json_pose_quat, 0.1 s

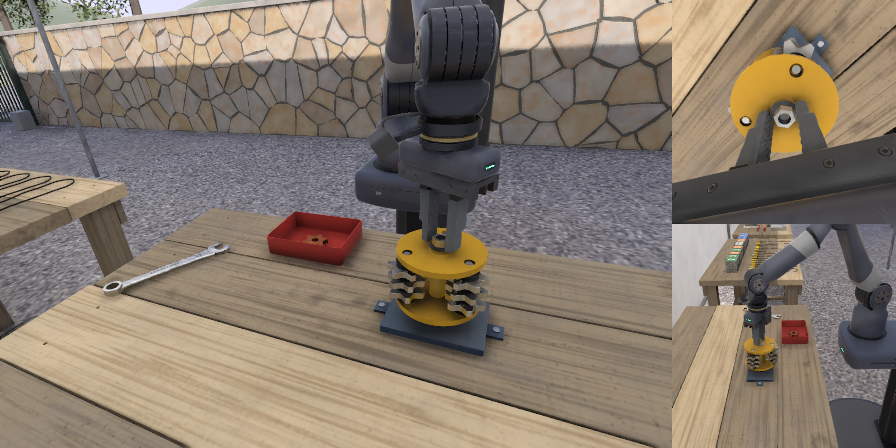R 509 165 963, 0 0 -100, -48 -88 0, 27. Base. Camera 947 231 1210, -80 -39 -46, -41 91 -7
{"arm": {"position": [0.509, 0.165, 0.963], "rotation": [0.001, 0.969, -0.246, 0.001], "gripper": 0.027}, "base": [0.000, 0.000, 0.000]}

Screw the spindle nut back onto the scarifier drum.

{"arm": {"position": [0.508, 0.165, 0.962], "rotation": [0.002, 1.000, -0.018, 0.001]}}
